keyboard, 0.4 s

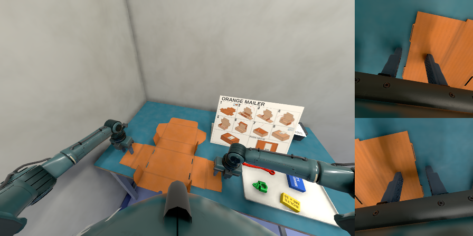R 219 616 254, -6 100 2, 96 6 -26, 45. L -294 616 392, 6 100 -1, 96 -6 -26, 45. Base. Head 0 42. Camera 630, 0 67 75, 100 0 0

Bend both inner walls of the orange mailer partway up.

R> a16 r4 w5 x1 L> d16 r4 s3
